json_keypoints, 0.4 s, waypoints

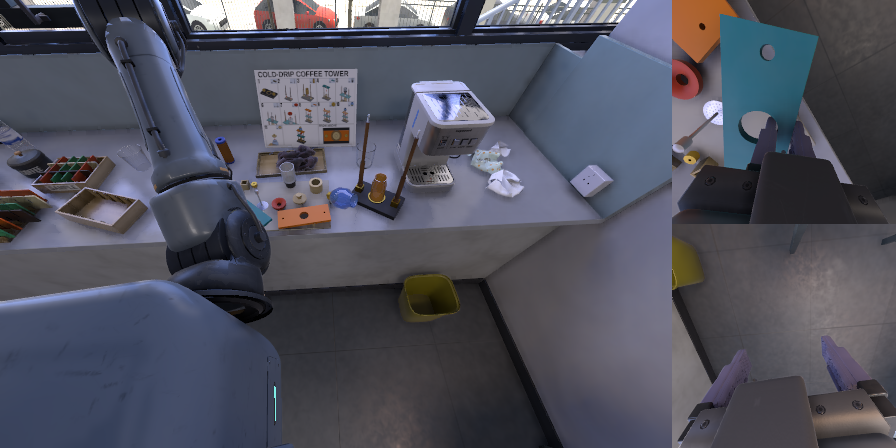R 530 -256 947, 0 0 -100, 0 -100 0, 94. L -104 619 1061, -1 0 -100, -74 -67 1, 21. Base. Head 81 55. Camera 172 71 1717, 9 57 -82, 99 -16 0
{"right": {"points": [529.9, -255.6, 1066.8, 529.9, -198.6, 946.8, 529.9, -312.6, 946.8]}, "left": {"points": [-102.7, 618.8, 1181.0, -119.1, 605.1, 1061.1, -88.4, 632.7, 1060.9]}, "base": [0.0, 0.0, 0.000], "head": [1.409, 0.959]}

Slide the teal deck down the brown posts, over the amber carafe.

{"right": {"points": [530.0, -255.7, 1066.9, 530.0, -198.6, 946.9, 530.0, -312.6, 946.9]}, "left": {"points": [-58.4, 640.1, 1260.8, -71.9, 627.8, 1140.8, -45.1, 652.5, 1140.8]}, "head": [1.407, 0.959]}
